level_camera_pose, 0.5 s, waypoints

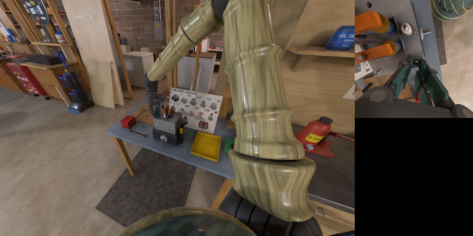R -146 468 643, 0 100 0, -81 1 -58, 16. Base. Head -32 38. Camera 683, 0 62 79, 100 0 0
R463617411500600500419501442016 B500500500 E500500

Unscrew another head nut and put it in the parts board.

R462617407500600501523500403009 E501500
